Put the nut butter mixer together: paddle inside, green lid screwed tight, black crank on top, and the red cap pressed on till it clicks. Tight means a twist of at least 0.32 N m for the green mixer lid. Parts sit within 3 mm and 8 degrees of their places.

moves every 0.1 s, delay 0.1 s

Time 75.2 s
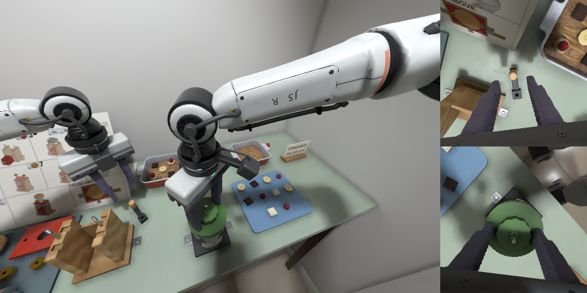C538 R493590293500600500452500412066e566504288 L430596312499600500566501575044e375531262

R500500500500445500500
R500500500500445500500
R500501500500446500500
R500500500500446500500
R500500500500445500500e501510503
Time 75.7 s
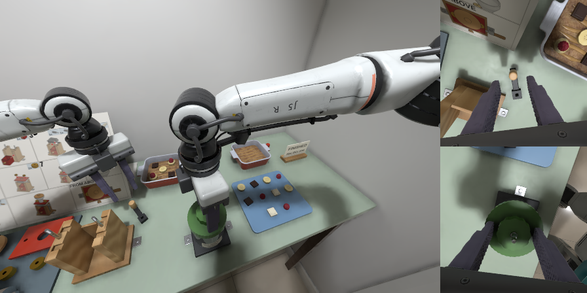C538 R493591293500600501550501414066e568512292 L430596312499600500566501575044e375531262

R500500500500445500500
R499500499500446500500
R500500500500449499500
R500500500500461499500
R500500500500475500493
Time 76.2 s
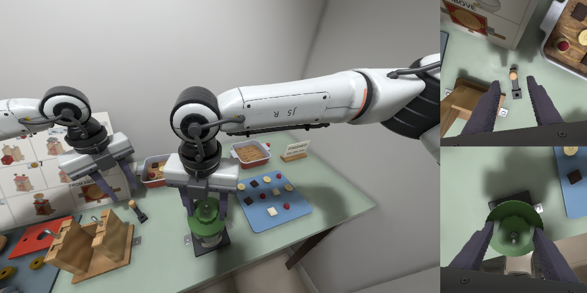C538 R493590293500600500600500497066e568518294 L430595312499600500566501575044e375531262

R500500500500486500500
R500500500500494500500
R500500500500498500500
hold
R500500500500500500493
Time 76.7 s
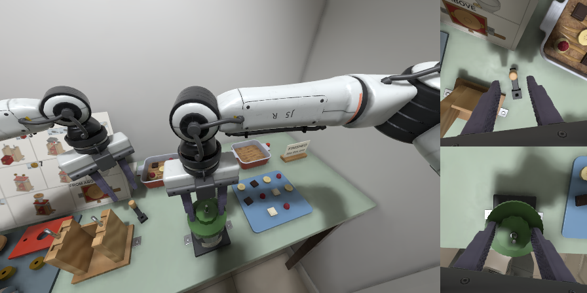C538 R493590293500600500597500523059e568519294 L430595312499600500566501575044e375531262

hold
R500500500500500500493
hold
hold
R500500500500516500500
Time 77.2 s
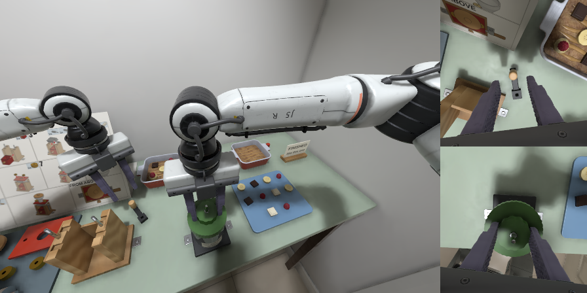C538 R493590293500600500597500523050e568519294 L430595312499600500566501575044e375531262

R500501500500532500493e499492498
R500501500500542500504
R500501500500548500500
R500501500500552500500
R500501500500552500500e498486495
